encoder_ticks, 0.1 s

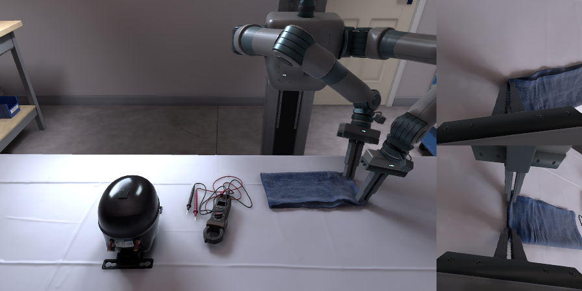R joints 107 -16 -120 99 -105 77 112, 552 135 19, 53 -18 -83, 5 -97 25, 8. L joints 105 31 -124 91 -67 52 55, 666 148 16, 3 -26 -97, 12 -96 26, 7. Torso joints 572. Camera 1460 -240 733, -83 -7 -56, -8 100 0
3263,1865,680,3177,858,2925,3317,8,3241,2400,637,3078,1288,2637,2668,7,572

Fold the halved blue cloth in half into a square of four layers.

3259,1867,681,3176,859,2928,3312,9,3238,2400,638,3077,1289,2635,2667,8,572
